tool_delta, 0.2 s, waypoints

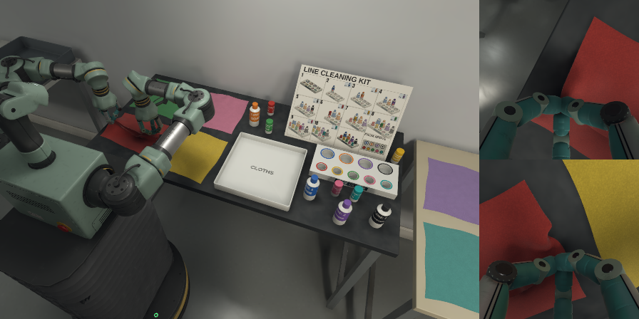R -356 899 915, 7 100 -2, 16 -3 -99, 0, tips 0 -8 143, 8 -2 142, 1 5 139. L -554 898 991, -6 100 3, 77 3 63, 1, tips 0 8 143, 6 0 142, -11 -4 144. Base. Camera 946, 0 76 65, 100 0 0

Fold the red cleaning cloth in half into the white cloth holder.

R500500490500500500503t500497504i500507505m491500508 L500500489500500500518t500482487i476511480m530514478 B500500500
